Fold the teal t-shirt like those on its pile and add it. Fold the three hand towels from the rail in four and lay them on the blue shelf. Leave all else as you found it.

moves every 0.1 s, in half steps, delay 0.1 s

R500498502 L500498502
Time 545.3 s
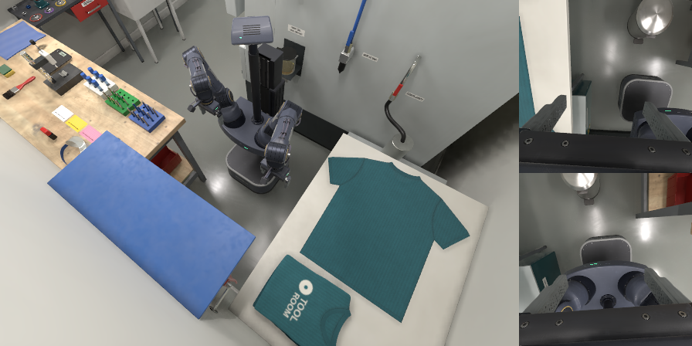C566 R440745442500600500420500560110e417712512 L515743356500600500420500560110e534717425

R500496502 L500496502
R500490502e500490500 L499488502e500490500
R499480504e500480502 L499478504e500478502
R499470504e499468502 L499468504e500468502
R501462504e500462500 L501462504e500462500
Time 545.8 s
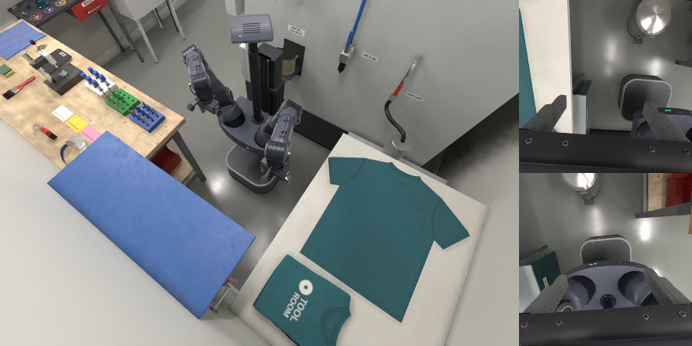C566 R440742442500600500420500560110e417710512 L515741356500600500420500560110e534715425

R500452502e500456498 L500452502e500458498
R500446502e501456496 L500444502e497458495
R499444502e501456496 L500444502e497456495
R499450502e501456498 L499450502e497458497
R500458502e500456500 L499456502e500456500
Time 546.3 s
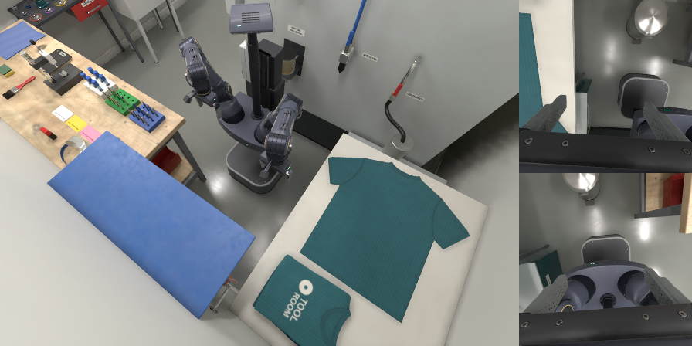C566 R440729442500600500420500560110e417699512 L515728356500600500420500560110e533704424

R501454504e500456500 L499454502e500456500
R501454504e498456500 L501454504e500454502
R501454504e500456500 L501452504e500454500
R499456502e500456500 L501452504e500456500
R499456502e500456500 L500454502e500456500
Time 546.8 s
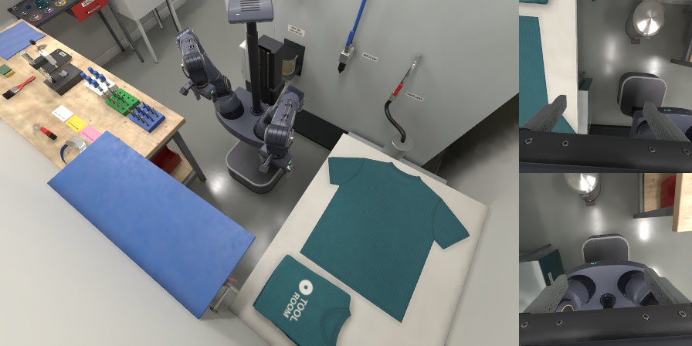C566 R440718442500600500420500560110e417688512 L515716356500600500420500560110e533693424

R499454502e500456500 L499454502e500456500
R501456504e500456500 L499456502e500456500
R501456504e500458500 L501456504e500458500
R500458502e500458500 L501456504e500458500
R500454502e500456500 L501454504e500456500
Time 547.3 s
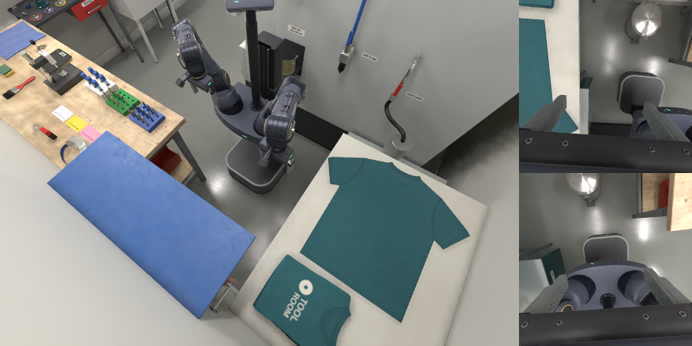C566 R440707442500600500420500560110e417677512 L515705356500600500420500560110e533682424

R501456504e500456500 L499456502e500456500
R501456504e500456500 L499456502e500456500
R499454504e500456500 L499452502e498456499
R499458502e500458500 L501456504e500456500
R499454502e500456500 L501454504e500456500
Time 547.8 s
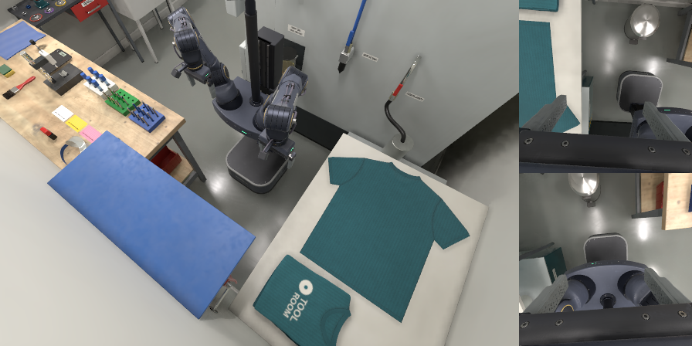C566 R440696442500600500420500560110e417665512 L515694356500600500420500560110e533670424

R500456502e500456500 L501456504e500456500
R501454504e500456500 L500452502e500456498
R501460504e498456500 L499458502e500456502
R499466504e497456505 L499466504e503454505
R499476504e499466504 L499476504e503464505
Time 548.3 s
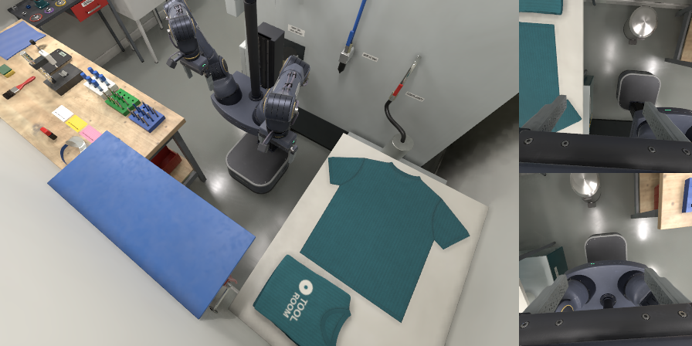C566 R440685442500600500420500560110e417654512 L515683356500600500420500560110e533659424

R499486504e500482502 L501484504e502482501
hold
hold
hold
hold
B501500502
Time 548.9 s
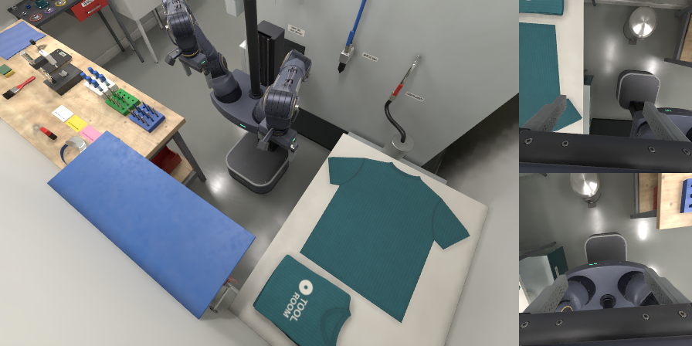C566 R440683442500600500420500560110e417649512 L515681356500600500420500560110e534654425

B502500510
R500498502 B504500521
B507500532
B510500543
B512501552
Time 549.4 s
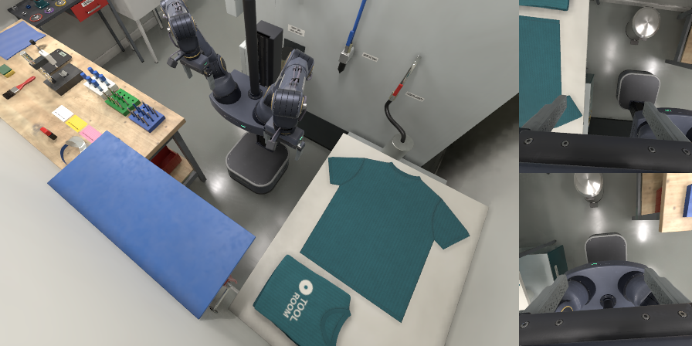C566 R442682438500600500417500556110e415649507 L522681357500600500417500556110e537654426

B514501562
B516501570
B517501576
B518501581
B518501582
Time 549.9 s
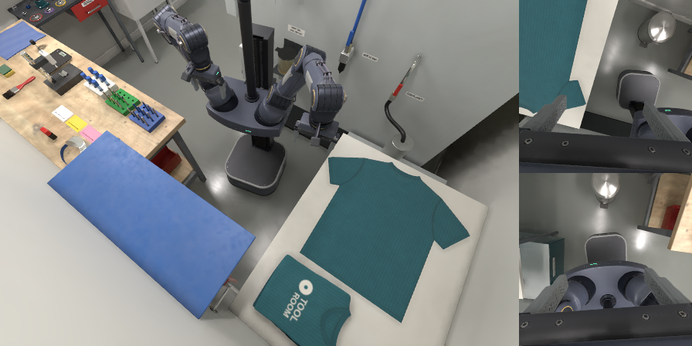C566 R454682423500600500407500535110e412649484 L550681361500600500407500536110e549654432

B519502586
B519502585
B518501582
B518501579
B517501572
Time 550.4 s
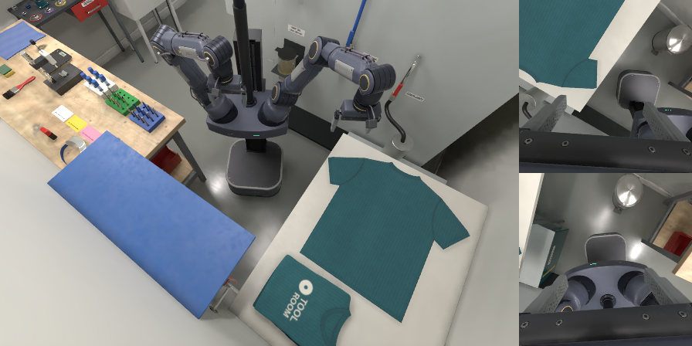C566 R474683407500600500400500507110e416649454 L584681377500600500400500507110e562654445

B515501567
B513501559
B511501550
B509500540
B506500529
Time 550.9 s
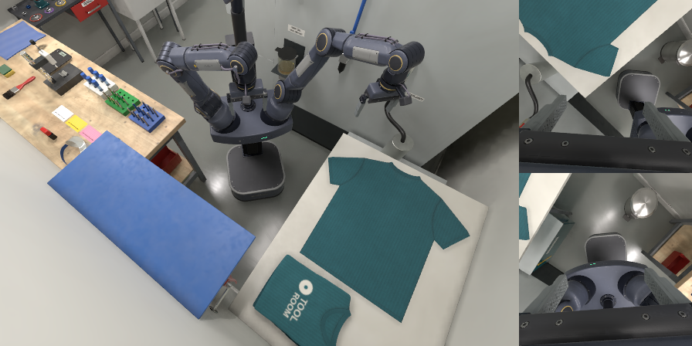C566 R492682400500600500401500484110e425649433 L606681395500600500401500484110e569654456

B504500518
hold
hold
hold
hold
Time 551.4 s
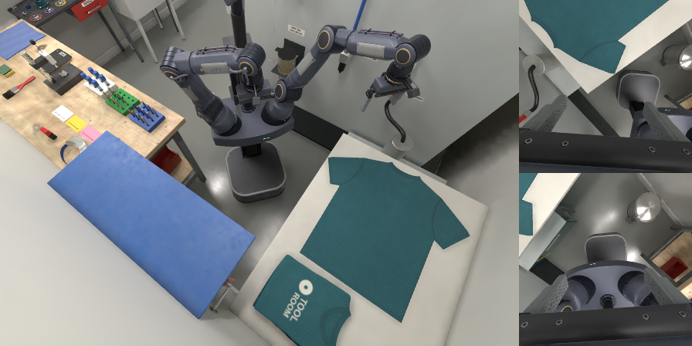C566 R497682399500600500402500478110e428649428 L611681401500600500402500478110e570654460

hold
hold
L496498501 B501500501
L494498501 B501500502
L494498499500502500500 B502500504
L492498500 B503499505
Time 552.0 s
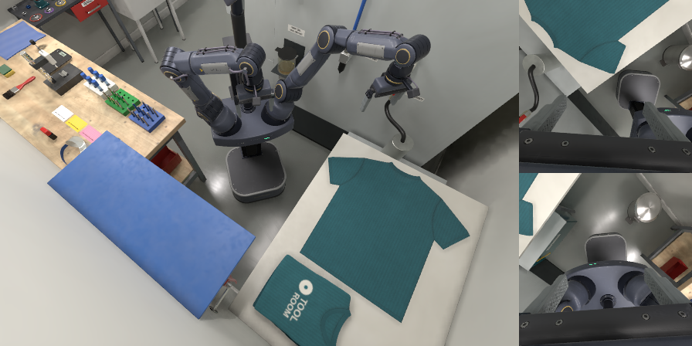C566 R497682399500600500402500478110e428649427 L611681401500600500402500478110e570654459

L490498500500502500500 B504499506
L487498497500504500500 B504499507
L487498497 B505499508
L487498499500504500500 B506499510
L485498497500504500500 B507499511
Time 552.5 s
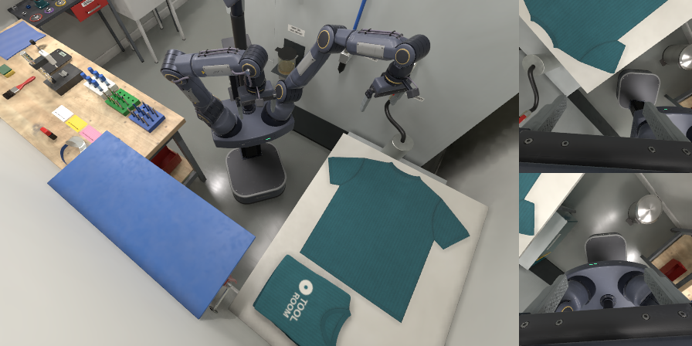C566 R499682397500600500403500475110e429649424 L610681401500600500402500478110e570654460

L485498495500506500500 B507499513
L483498496500506500500 B508499514
L481498496500506500500 B509499515
L480498494498506500500 B510499515
L480498492498506500500 B510498517
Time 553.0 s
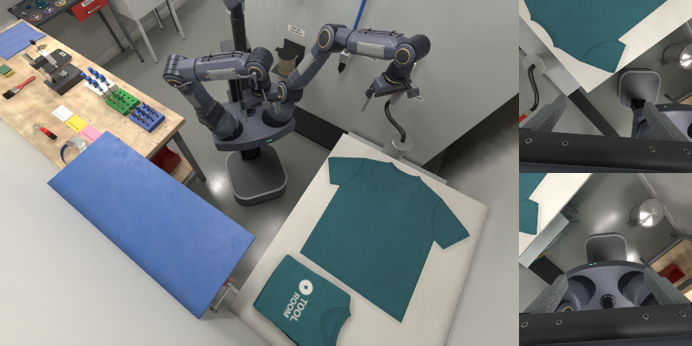C566 R503682394500600500404500471110e432649418 L611681401500600501402500478110e571654460

L478498493500506500500 B510498518
L476498493500508498500 B511498519
L473496492500508498500 B512499520
L475498491500508500500 B513498521
L475500489500508502500 B513498522
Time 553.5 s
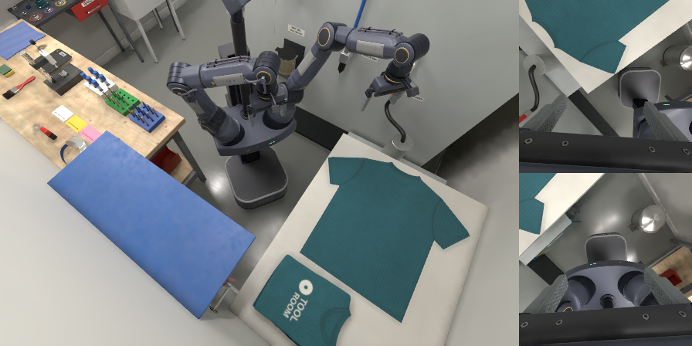C566 R509682390500600500407500464110e437649409 L610681401500600500402500478110e571653461

L473498492500510500500 B514498522
L471498490500510500500 B513498522
L470498493500510500500 B514498524
L469498489500510500500 B514498525
L469496491500510500500 B515498525
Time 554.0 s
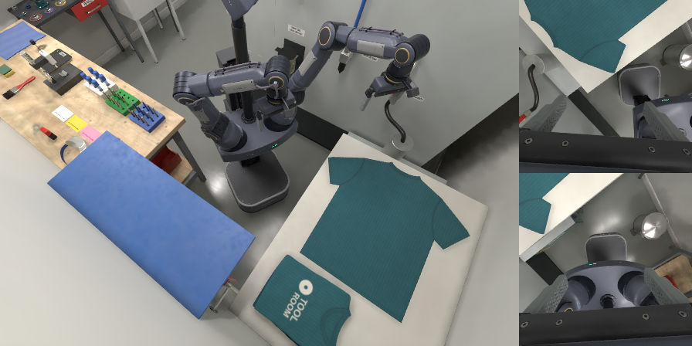C566 R516682385500600500410500457110e443649399 L610681402500600500402500478110e571653462

L471498488500508500500 B515498525
L469498489500510500500 B516498526
L469498489500510500500 B516498526
L469500489500510500500 B516497526
L469498489500510500500 B516497526
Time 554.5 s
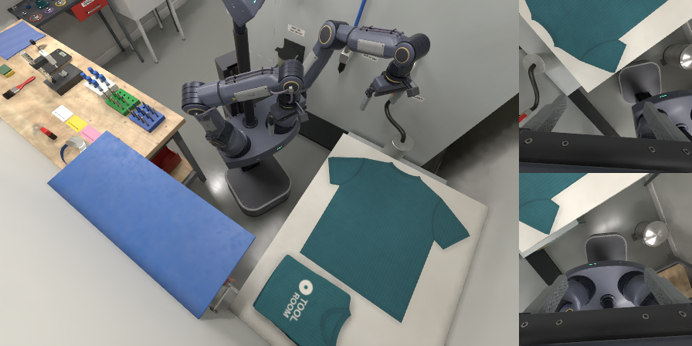C566 R525682380500600500414500449110e451649387 L611681402500600500402500478110e572652462

L469498489500510500500 B516498526
L469498489498512500500 B516498527
L469500489498512500500 B516498527
L469498489500510500500 B516498527
L468498487500510500500 B515498526
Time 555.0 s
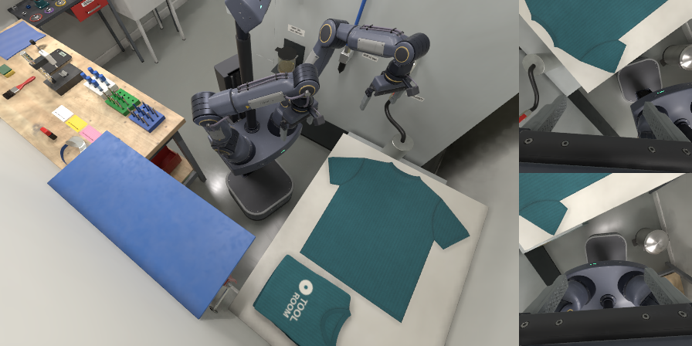C566 R535682376500600500419500441110e460649376 L611681402500600500402500478110e572652464

L469498489500510500500 B515497526
L469498489500510500500 B516497526
L469498489500510500500 B516498525
L473500488500510500500 B515498524
L471498490500510500500 B515498525
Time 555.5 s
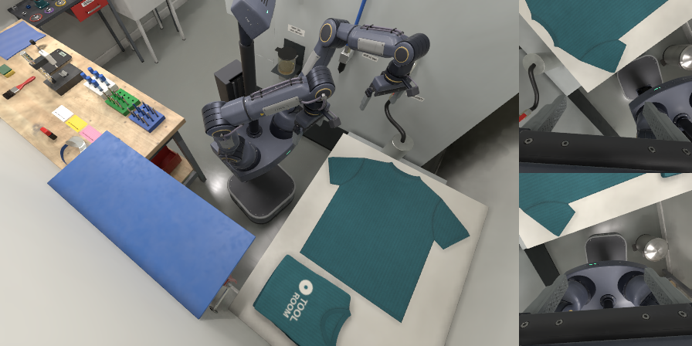C566 R544682373500600500425500434110e470649367 L611681402500600500402500478110e573651464

L471498490500508500500 B514498524
L471498490500508500500 B514498523
L473500490500508500500 B513498522
L473498490500510500500 B513498522
L473498490500510500500 B513498521
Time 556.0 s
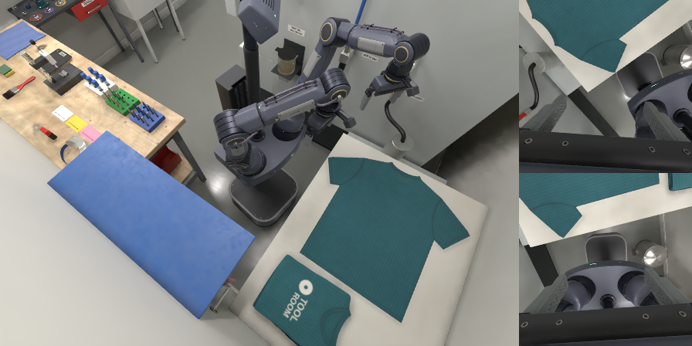C566 R553682372500600500431500428110e480649359 L611681402500600500403500477110e573651464

L475498491500508500500 B512498520
L477500491500506500500 B511499519
L476498493498506500500 B511499519
L478498493498508500500 B511498518
L480498492500508500500 B510498517
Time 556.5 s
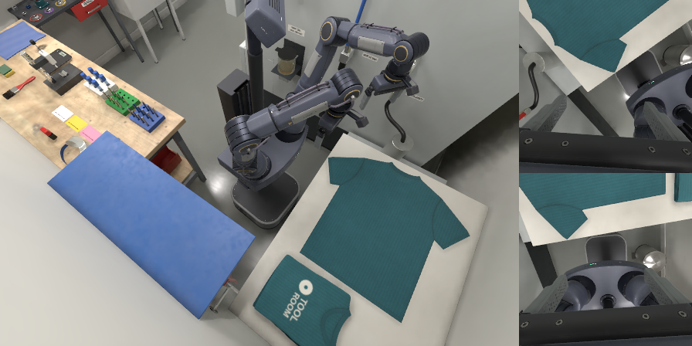C566 R561682371500600500436500423110e489649353 L611681403500600500403500477110e573651465

L479498490500506500500 B509499515
L482500494500504500500 B508499514
L483500498500506500500 B508499513
L485498495 B507499512
L486498493500504500500 B506499510
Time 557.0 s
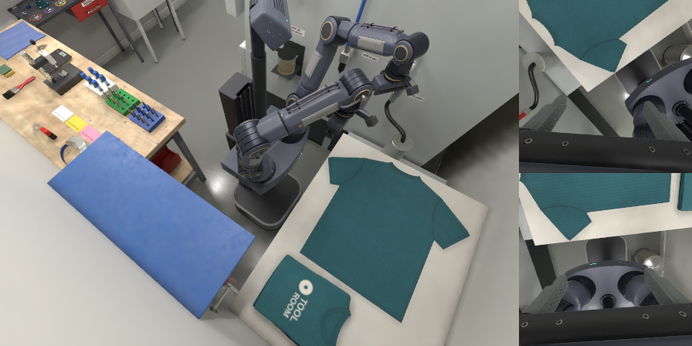C566 R567682371500600500440500420110e496649348 L611681403500600500403500478110e573651466

L487498497500504500500 B506499510
L489498496 B505499508
L491498498500502500500 B504499507
L491500498500502500500 B503499505
B502500504
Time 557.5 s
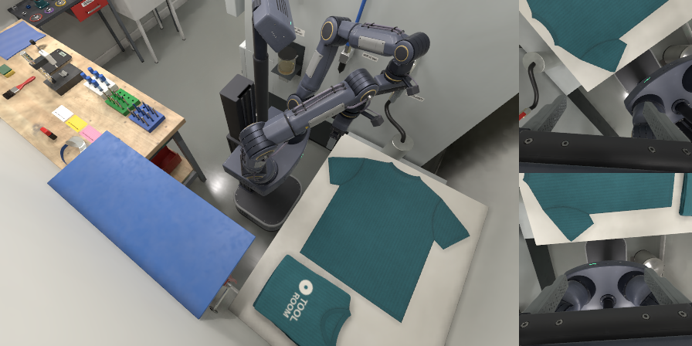C566 R570682371500600500443500418110e500649346 L611681403500600500403500477110e574651466

L494498499 B502500503
hold
hold
hold
hold
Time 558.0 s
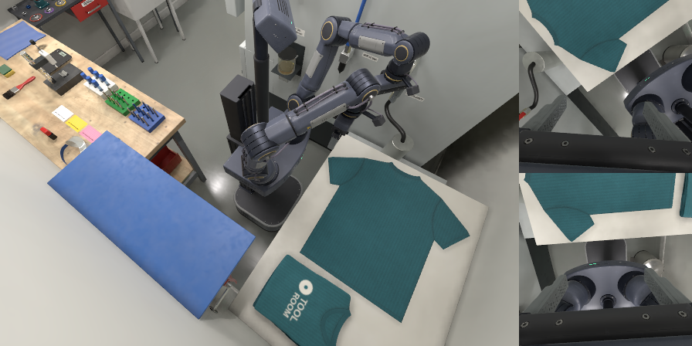C566 R571682371500600500443500418110e501649345 L611681403500600500403500477110e574651466

R496504491 L496506501500498500500
R493512479500500500496 L496516501500496500495
R490522459 L494532499500494500500
R487532444500500500491 L490544500500490500490
R483544428 L488560501500486500500
R481552418500500500489 L488570501500484500493
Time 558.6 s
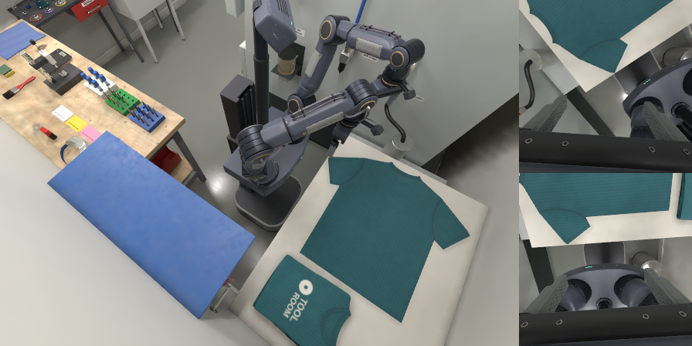C566 R569687363500600500443500418108e497650343 L610687403500600500404500472101e572651468

R480560412 L488578501500484500500
R479564410500502498495 L488580501500484500494
R479570410 L486582501500482498500
R480570416500500500495 L486580501500482498494
R481574418 L488582503500482500500
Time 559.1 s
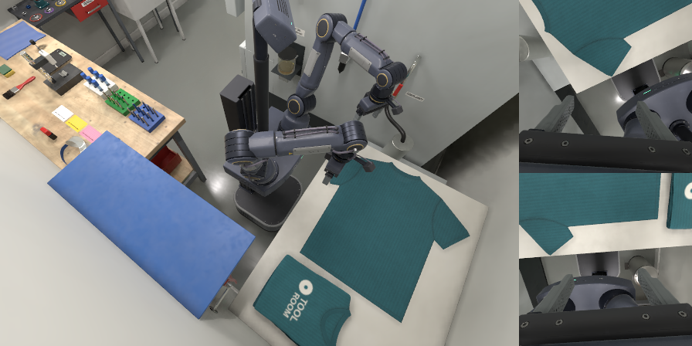C566 R565703341500600500443500418092e487650341 L607707403500600501409500459088e570651471

R482576422498500500495 L488582503498482500495
R480578424 L488584501498482500500
R479578429498500499495 L486580501500482500494
R480580431 L486582501500482500500
R483580436500502498495 L488580501500482498494
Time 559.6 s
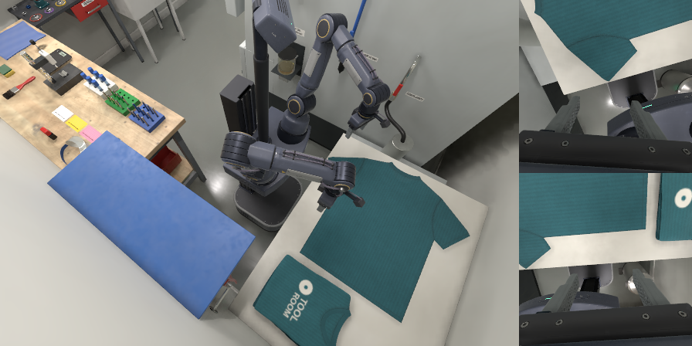C566 R561723321500600500443500418077e486651340 L604729403500600501417500444071e570651471

R482582441 L488582503500484498500
R481586443500500500494 L488582503500482500494
R481586445 L488582501498482500500
R481588447498500500493 L488582501498482500495
R482592451 L486582501500482500500
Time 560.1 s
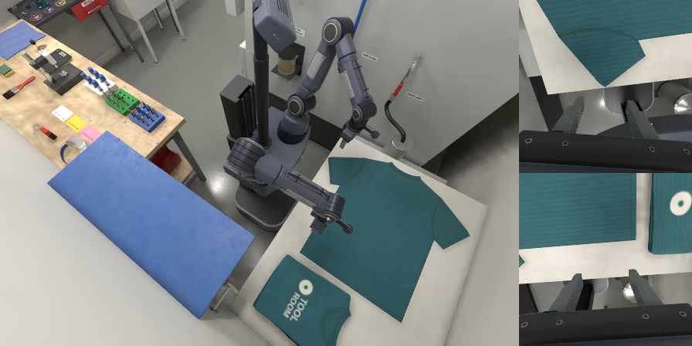C566 R557745305500600501443500418066e492653334 L602750403500600500427500432059e576651465

R484592457500500498495 L486578501500484500495
R485588462500500498500 L488574501500484498500
R486584468500500500496 L490568502500486498497
R490572476498500500500 L492558502500488498500
R491558479 L492546502498490500500
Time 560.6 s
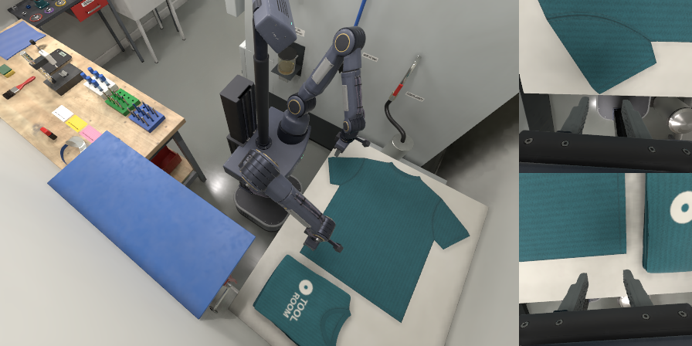C566 R553768294500600501443501418050e502658324 L599770403500600501438501422046e585654454

R493540487 L494532501498492500500
R494526493 L497520503
R498510499 L499508502500498500500
hold
hold
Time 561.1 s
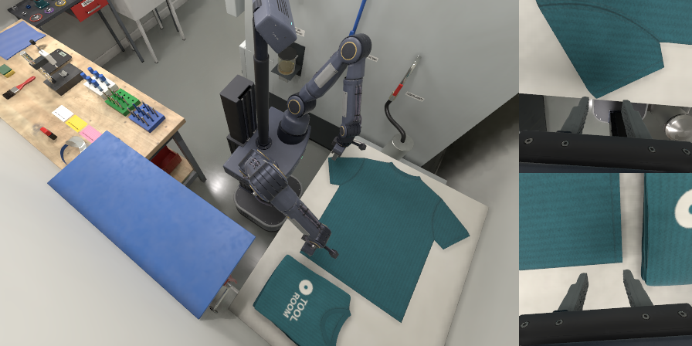C566 R552778290500600500442500418050e507662320 L598778403500600500442500418046e589656447

hold
hold
R499498502
L499498502
hold
R499498502
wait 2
R499508502 L499510502
R499520502 L499522502
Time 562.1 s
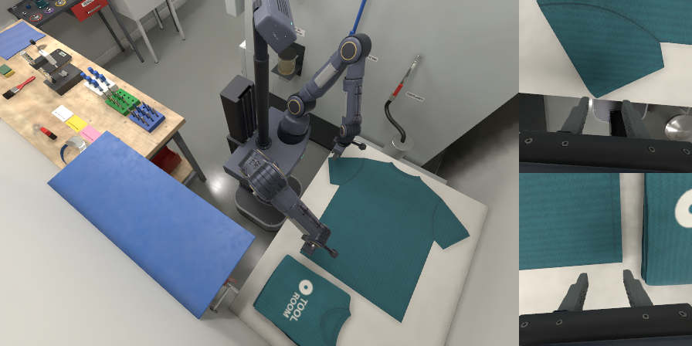C566 R552778290500600500442500418050e507662320 L598778403500600500442500418046e589656448

R499536502 L499536502
R498546500 L499544502
R498550500 L499550502
R499550502 L499552502
R499548502 L500550502
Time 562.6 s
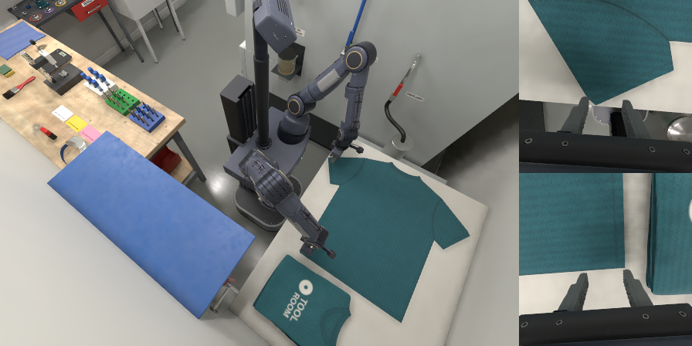C566 R552788290500600500443500418050e511666316 L598788403500600500442500418046e594659439

R499544502 L499544502
R499540502 L499538502
R498532500 L499532502
R498522500 L500522502
R499512502 L500514500
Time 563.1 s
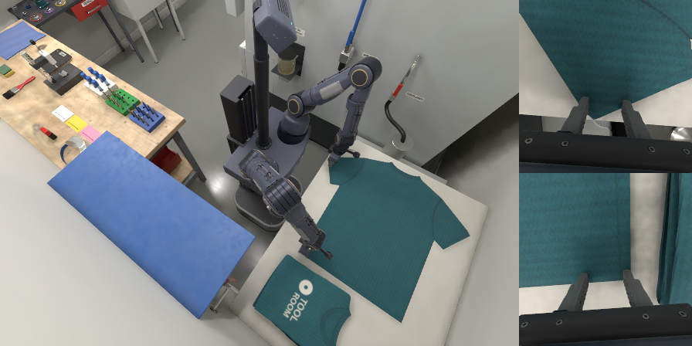C566 R552799290500600500443500418050e517673311 L598799403500600500442500418046e598665426

R499504502500500500497 L500506500500500498497
hold
hold
L499504502500500500496
hold
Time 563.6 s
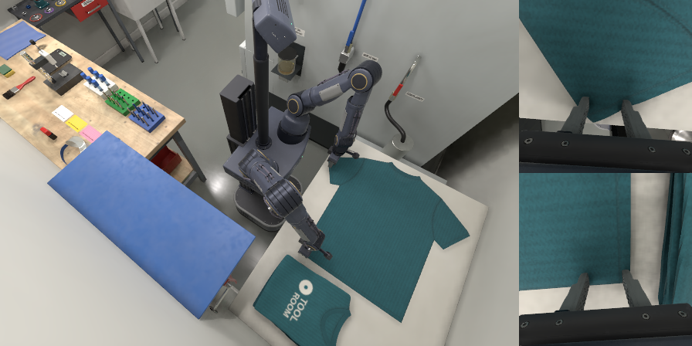C566 R551800290500600500443500418047e518673311 L598800403500600500442500418044e598666424

L499504502502500500503
hold
hold
L500504502500500500500
hold
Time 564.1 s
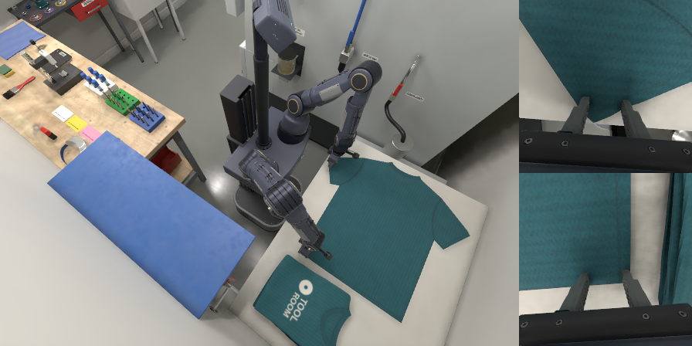C566 R551800290500600500443500418047e518674311 L598800403500600500442500418045e598666424

hold
R501504504500500500493 L499504502500500500492
R502504508500500500490 L499504502500500500490
R504502509
R504502509
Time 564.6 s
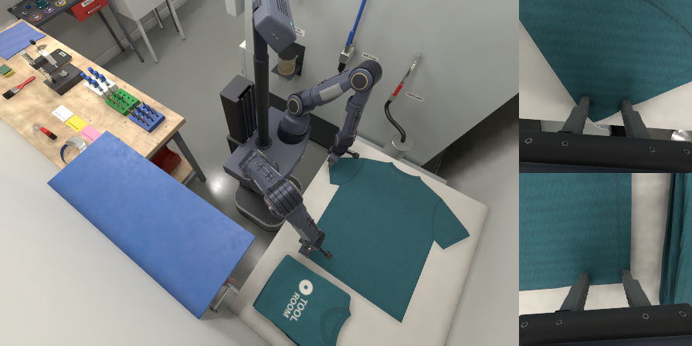C566 R552800291500600499443499418046e519673311 L598800403500600500442500418045e598666424

R504504509 L500504502502500500490
R502504510502500500490 L501504504502500500490
R503502512502500500490 L499504504500500500490
R502502510502500500490 L499504504500500500490
R503504512
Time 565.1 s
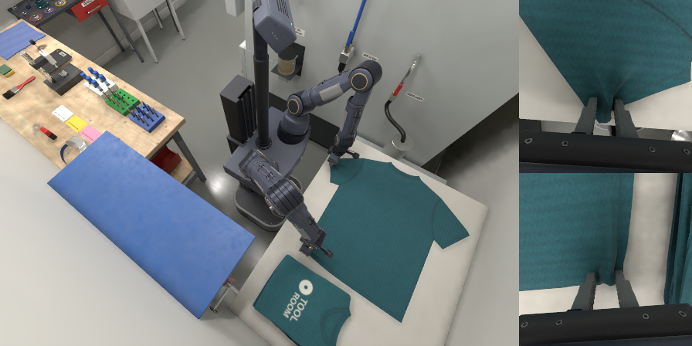C566 R553800292500600500442500418020e519673311 L598800403500600499442500419018e598666424

R502504510500500500491 L499504502502500500493
R505504511500500500491
R504504509500500502497 L499504504500500500497
R503502512
R503504512502500500500
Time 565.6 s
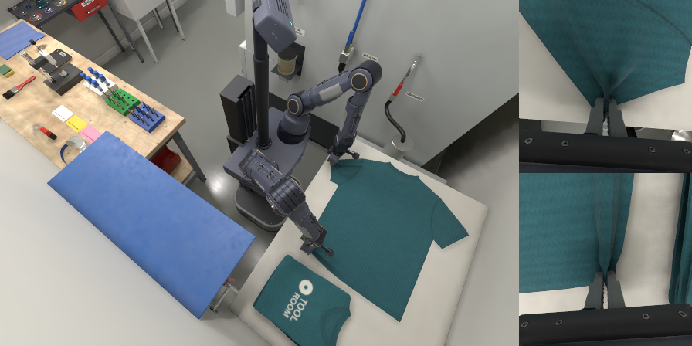C566 R554800293500600499442499418005e521673312 L598800403500600499442500419005e598666424

R502504510
R502502510
hold
hold
hold
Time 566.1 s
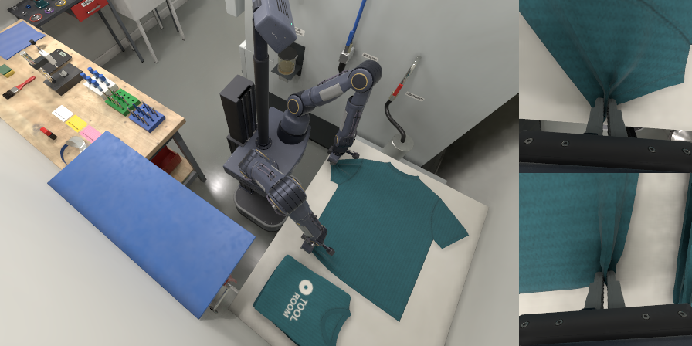C566 R555800295500600500442500418005e521673313 L598800403500600499442499419005e598666424

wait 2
R499498504 L500498502
R501494504 L500490502
R501490504500500502500 L504480501
R502486501500500502500 L504470499
R504482499502500501500 L509464496500500498500
R505480497503500503500 L510458491
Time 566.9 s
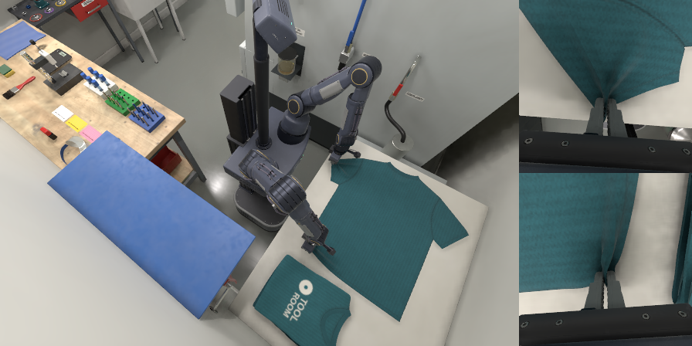C566 R555799295499600500442500418005e521672313 L599797403500600500442500419005e598664429

R507478494503500503500 L516452488500500498500
R509476496503500503500 L521446485
R511474493503500503500 L526444481498500499500
R512472491503500503500 L530442479
R516472488503500505500 L535440475500500498500
